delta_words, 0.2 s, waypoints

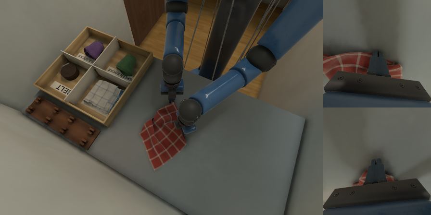R 17 694 321, 0 99 -14, 100 0 -1, 2. L 69 718 188, 0 100 0, 32 0 -95, 2. Base. Camera 731, -4 93 37, 100 4 0

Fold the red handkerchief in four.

R right 6 up 8 near 8 tipaway 0 close 2 L right 5 up 20 tipaway 0 close 2 B500500500
